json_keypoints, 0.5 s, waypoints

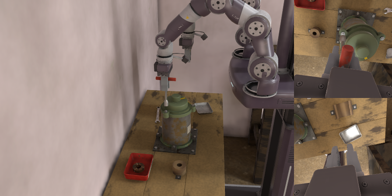R 347 -263 1073, 0 0 -100, -13 -99 0, 18. L 445 92 1083, -1 0 -100, -15 -99 0, 19. Base. Camera 355 1351 1728, 12 -87 -48, -99 -11 -5
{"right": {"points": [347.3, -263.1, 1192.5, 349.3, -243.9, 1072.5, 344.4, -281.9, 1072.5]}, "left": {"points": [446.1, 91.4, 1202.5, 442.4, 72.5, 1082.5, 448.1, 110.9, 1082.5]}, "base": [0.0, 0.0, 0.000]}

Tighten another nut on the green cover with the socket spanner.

{"right": {"points": [347.1, -263.0, 1192.6, 349.1, -243.8, 1072.6, 344.2, -281.9, 1072.6]}, "left": {"points": [387.6, 67.1, 1234.5, 392.3, 59.1, 1114.4, 381.6, 75.9, 1114.5]}, "base": [0.1, -0.1, 0.000]}
